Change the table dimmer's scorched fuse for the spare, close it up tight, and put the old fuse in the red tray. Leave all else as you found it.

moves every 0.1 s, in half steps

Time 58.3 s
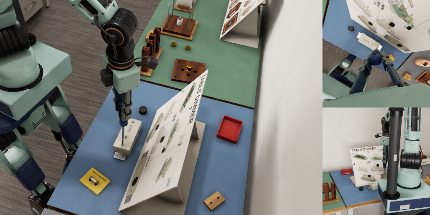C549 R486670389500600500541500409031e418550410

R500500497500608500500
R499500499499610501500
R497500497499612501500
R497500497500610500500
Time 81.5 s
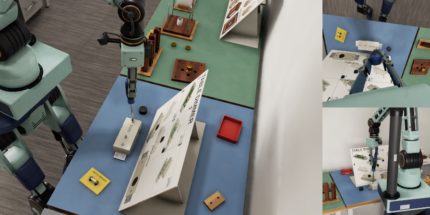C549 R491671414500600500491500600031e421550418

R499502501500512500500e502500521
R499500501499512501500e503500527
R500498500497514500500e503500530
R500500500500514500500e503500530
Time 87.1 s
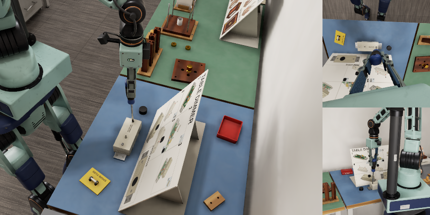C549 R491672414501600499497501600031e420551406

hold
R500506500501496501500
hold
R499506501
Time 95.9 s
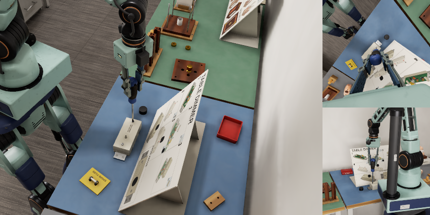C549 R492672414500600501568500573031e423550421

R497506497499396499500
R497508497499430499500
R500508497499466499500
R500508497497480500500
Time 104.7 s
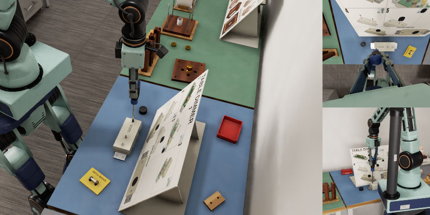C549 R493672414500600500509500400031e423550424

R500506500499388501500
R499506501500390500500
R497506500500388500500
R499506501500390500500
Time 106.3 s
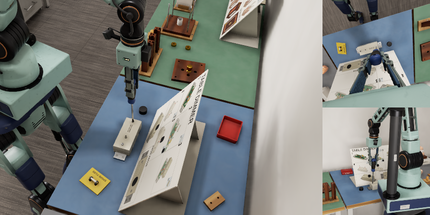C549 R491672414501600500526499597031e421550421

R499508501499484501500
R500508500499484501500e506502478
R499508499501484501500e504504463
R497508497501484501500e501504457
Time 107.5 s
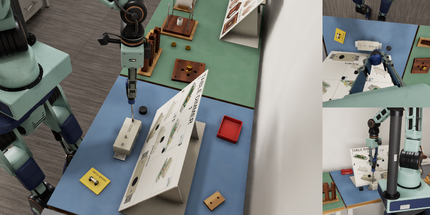C549 R491672414500600500493500600031e421552403

hold
R499496501500516500500e497502489
R500488500500538500500
R501488501501570501500
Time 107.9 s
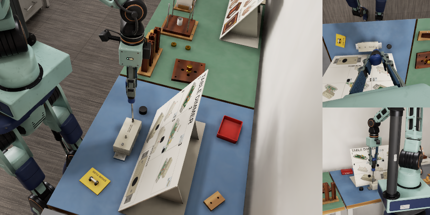C549 R491671414500600500514500599031e420552403

R503494503501596501500
R503500503499606501500
R501500501499608501500
R503500500497610500500
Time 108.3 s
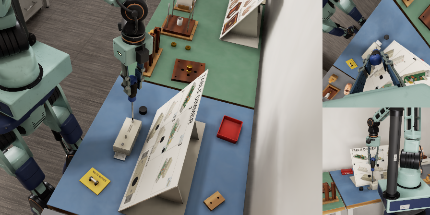C549 R492670414500600500581500558031e420551408

R503498500500610500500
R503500500500610500500
R501500499500610500500
R501500499499610501500
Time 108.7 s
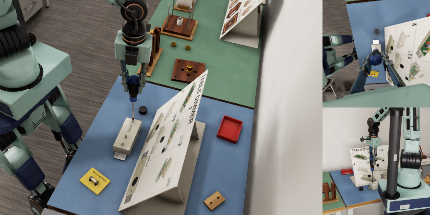C549 R492670414500600500598500479031e421550411

R501500499499610501500
R503500497500610500500
R501500499500612500500
R499500499500610500500
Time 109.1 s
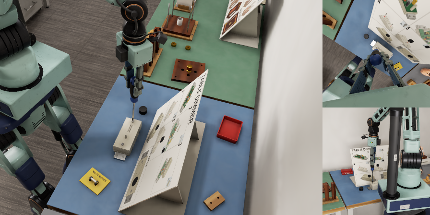C549 R493670414500600500550500413031e421550413

R500500497500610500500
R500500497500610500500
R500498497499608501500
R499498499499610501500
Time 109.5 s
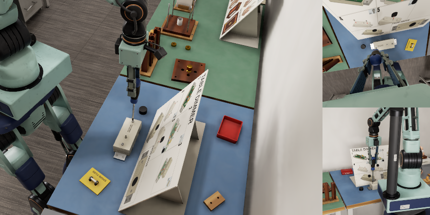C549 R493670413500600500469500405031e421550415

R497500500500610500500
R497500500500610500500
R499500499500610500500
R499500499500610500500
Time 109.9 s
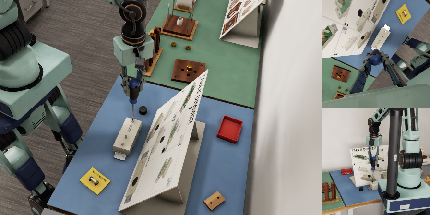C549 R492670413500600500409500459031e421550416

R497500500500610500500
R497500503500610500500
R497500503499610501500
R499500501499610501500
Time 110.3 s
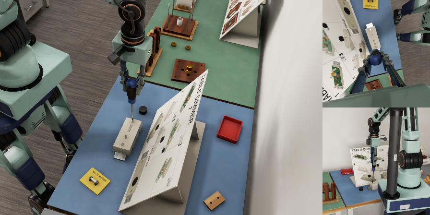C549 R492670414500600500409500541031e421549418

R499500501500610500500
R500498503500612500500
R500498503500604500500
R501500501499568501500
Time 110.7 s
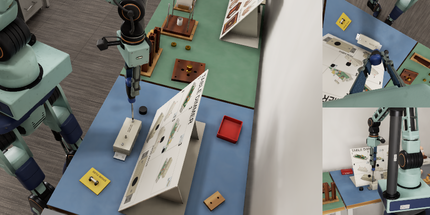C549 R492670414500600501464500593031e420549419

R500500500499532501500
R500500500500516500500
R499500501500512500500
R499500501500512500500
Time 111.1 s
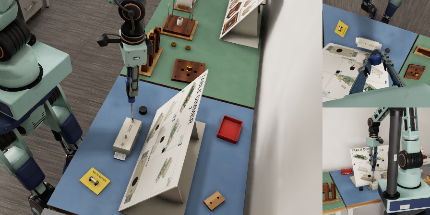C549 R491670414499600500476500597031e421549419

R500500500500514500500
R500498500500514500500
R500498500500512500500
R500500500500512500500
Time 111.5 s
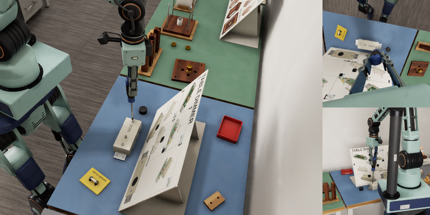C549 R491670414500600500486500599031e421549419

R500500500500512500500
R500500500500512500500
R500500500500512500500e501500511
R500502500500514500500e504500522
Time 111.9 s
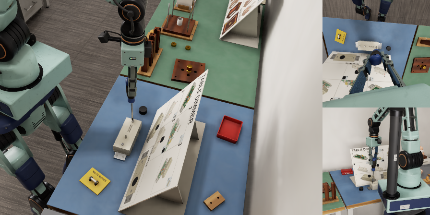C549 R491670414500600501496499600031e421549420

R501500501497512500500e501500528
R500500500497512500500e503502530
R499500501500512500500e503502530
R500498500500512500500e503502530
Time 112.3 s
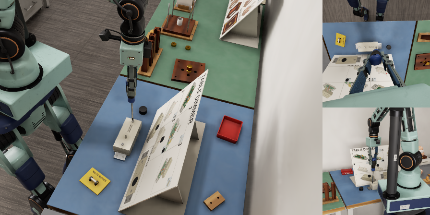C549 R491671415500600500505500600031e421550426

R501498499499510499500
R501498499
hold
hold
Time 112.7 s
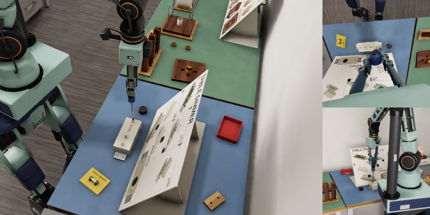C549 R492670414500600500509500600031e421550428

R499510499501482501500e508502510
R499516499501462501500
R500512500500432500500
R499506499500404500500
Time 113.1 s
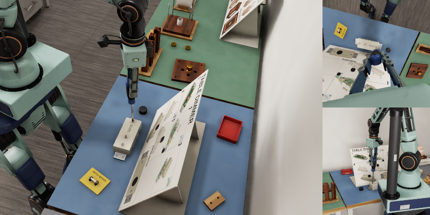C549 R492672414500600500470500595031e423550429

R498506496500390500500
R500506497500390500500
R500506497500390500500
R500506497500390500500
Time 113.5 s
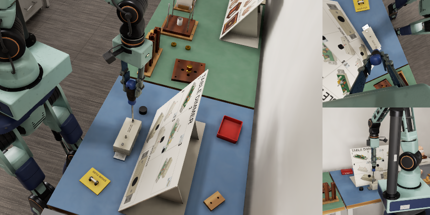C549 R492672414500600500409500542031e422550427

R503506497500390500500
R501506499499388501500
R501506499499388501500
R501506499500390500500
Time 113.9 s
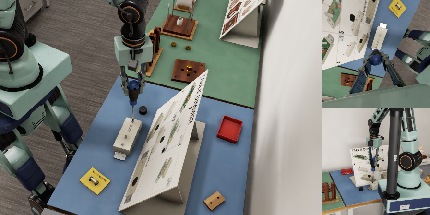C549 R492672413500600500408500461031e423550426

R501506499500390500500
R503506500499388501500
R501508501499388501500
R501508501500388500500
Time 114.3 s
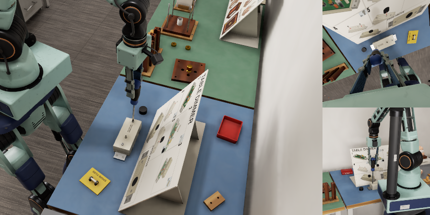C549 R493672413500600501468500405031e423550425

R500508500500388500500
R500508503500390500500
R500508503499390499500
R499508501499390499500
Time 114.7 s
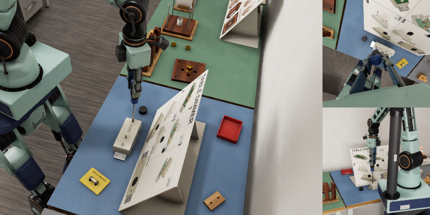C549 R493672414500600500549500413031e423550423

R499508501500390500500
R499508501500390500500
R499508501500388500500
R496508502499390499500e502500504
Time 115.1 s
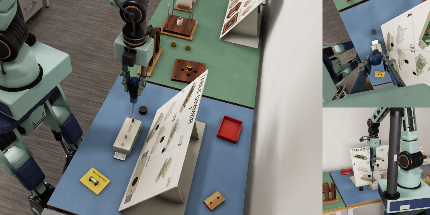C549 R493672414500600501595500468031e423550422

R496508502499390499500
R497508500500390500500
R499508499500390500500
R496508499500388500500
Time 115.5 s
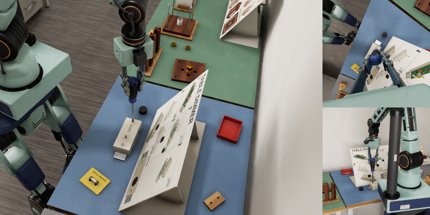C549 R492672414500600501582500558031e422550422

R496508499499388499500
R497508497500396500500
R499508499500428500500
R499508499500466500500
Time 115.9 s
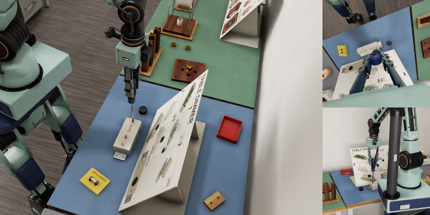C549 R492672414500600500532500595031e422550421

R499508501499482501500
R500508500499484501500
R499508499500484500500e502502489
R497510497500486500500e502502474
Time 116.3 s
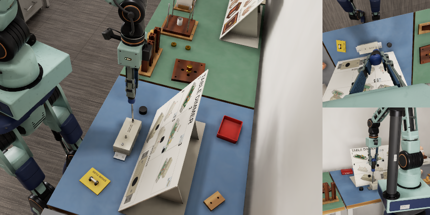C549 R492672414500600500520500598031e422550420

R499508499500486500500e501502466
R499510499500484500500e501504463
R499508499500484500500e503506462
R499508499500484500500e501506460
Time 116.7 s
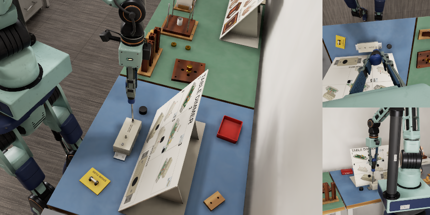C549 R491672414500600500508500600031e421550413

R499508499501486501500e503506462
R499508499501486501500e503508462
R499508499500484500500e502508459
R499508499500484500500e502508459
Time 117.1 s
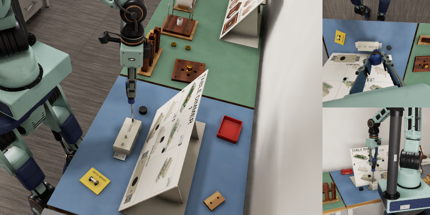C549 R491672414500600500497500600031e421551406

R499506499500490500500e501508469
Re502506483
R500506500
R500506500500500500500
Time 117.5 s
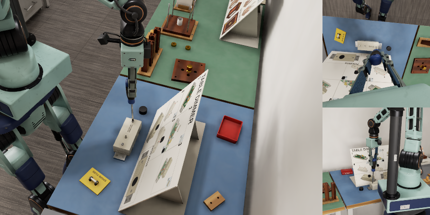C549 R491672414500600500494500600031e420552402

hold
hold
R500500500500510500500
R500492500500526500500e494498500
R501488501500556500500e495496509
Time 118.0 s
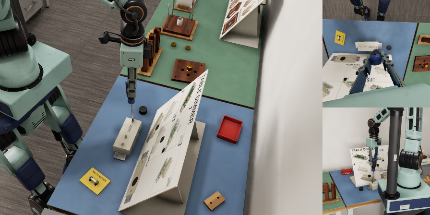C549 R491671414500600500502500600031e420552402

R501492501500588500500
R503498503500604500500
R503498503499608501500
R501498501499610501500
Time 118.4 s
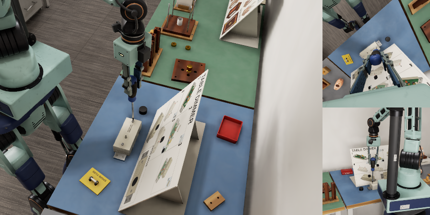C549 R492670414500600500569500572031e420551407

R503500500500610500500
R503500500500610500500
R503500500500608500500
R504500498500612500500
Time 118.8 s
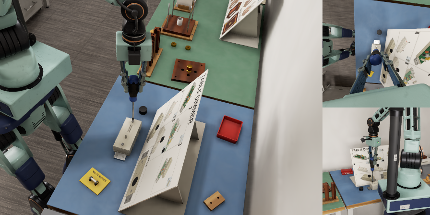C549 R492670414500600500600500498031e421550411

R503500497499610501500
R503500497499610501500
R501500499500610500500
R499500499500610500500
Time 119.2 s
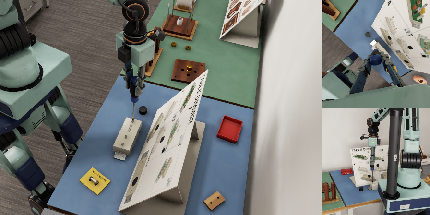C549 R493670414500600500565500424031e421550413

R500500497500610500500
R500500497500610500500
R500500497500610500500
R497500497500610500500
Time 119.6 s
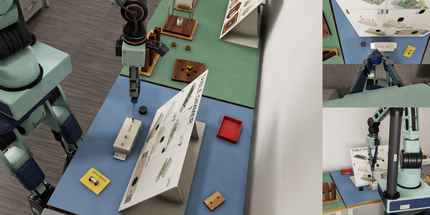C549 R493670413500600500488500401031e421550414

R497500497499612501500
R499498499499608501500
R500498500500608500500
R497500500500610500500
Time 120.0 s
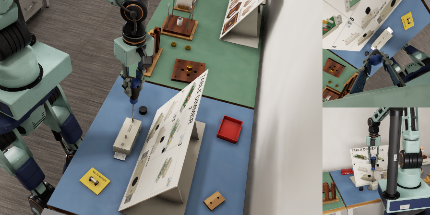C549 R492670413500600500418500443031e421550416

R496500499500610500500
R497500500500612500500
R497500503500612500500
R497500503499610501500
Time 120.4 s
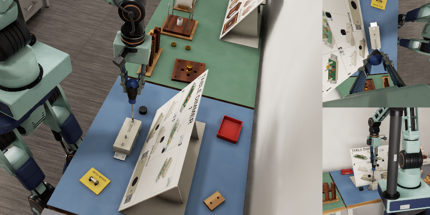C549 R492670413500600501403500524031e420549418

R497500503499608501500
R499500501500610500500
R500500503499610499500
R500498503499584501500
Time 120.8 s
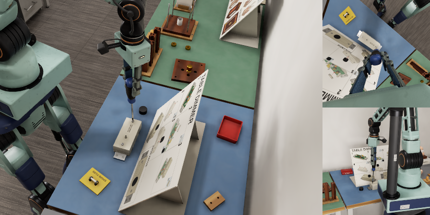C549 R491670414500600500451500587031e420549419

R499498501499546501500
R500500500500520500500
R500500500500514500500
R500500500500512500500
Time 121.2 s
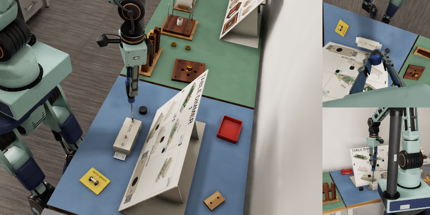C549 R491670414500600500475500597031e420549419

R501500501500512500500
R500500500500512500500
R500500500500512500500
R500500500500512500500
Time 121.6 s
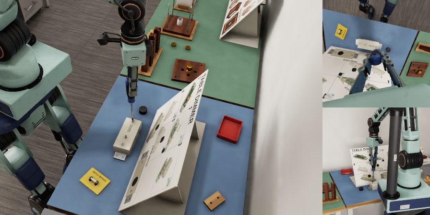C549 R491670414500600500484500599031e421549419

R499498501500512500500
R499500501500512500500
R500500500500512500500
R500502500500512500500e503500514
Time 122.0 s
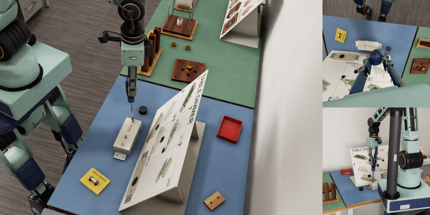C549 R491670414500600500493500600031e420549419

R500500500500514500500e503500527
R500498503500512500500e501500531
R500500500499512501500e503502530
R500500500499512501500e504502531
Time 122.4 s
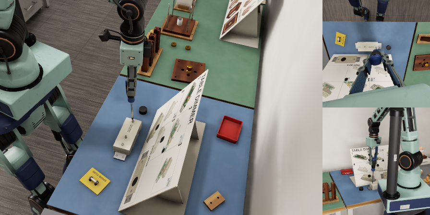C549 R491670414499600501503500600031e421550425

R501498499499512499500e501502528
hold
hold
hold
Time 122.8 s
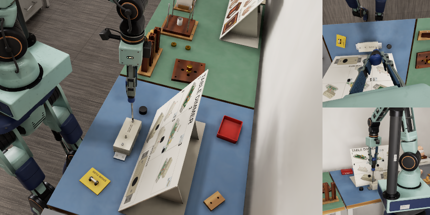C549 R491670414500600500508500600031e421550429

hold
R500508500
R500514500500494500500
R500510500500456500500
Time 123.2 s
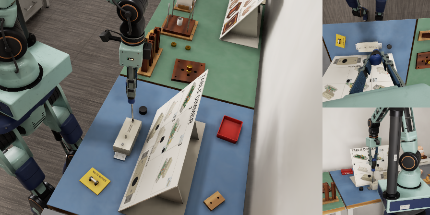C549 R492672414500600500506500600031e422550429

R499506499500414500500
R500506497500394500500
R500506497500392500500
R500506497500390500500
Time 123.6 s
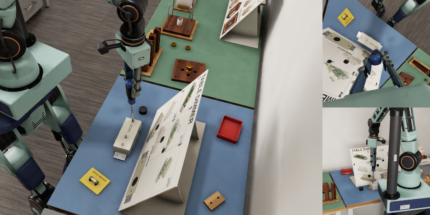C549 R492672414500600500439500580031e422550428

R500506497500390500500
R501506499500390500500
R501506499500390500500
R501506499500392500500
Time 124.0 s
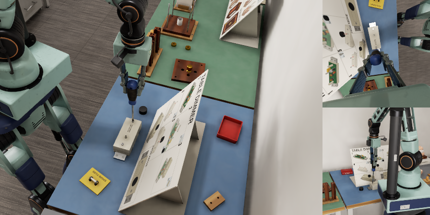C549 R492672413500600500402500519031e422550426

R501506499500392500500
R503506500500390500500
R503506500499390501500
R501506501499390501500
